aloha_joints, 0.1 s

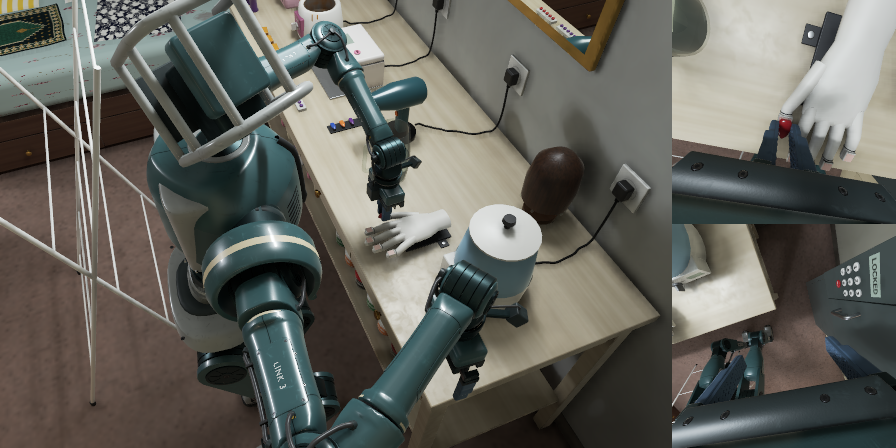R joints 20 100 -5 128 -73 96 -144, 302 -373 302, 0 0 -100, 0 -100 0, 110. L joints 87 35 -115 111 -102 66 84, 387 129 65, 0 0 -100, 9 -100 0, 16. Torso joints 423. Base. Camera 38 -692 1117, 16 61 -78, 96 -27 -1
[1.521, 0.614, -2.003, 1.932, -1.787, 1.159, 1.460, 0.14, 0.344, 1.746, -0.090, 2.229, -1.281, 1.670, -2.506, 1.00, 0.423, 0.000, 0.000, 0.000]

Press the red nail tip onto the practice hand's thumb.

[1.503, 0.609, -2.009, 1.915, -1.802, 1.146, 1.458, 0.00, 0.326, 1.741, -0.073, 2.226, -1.284, 1.673, -2.505, 1.00, 0.423, 0.000, 0.000, 0.000]
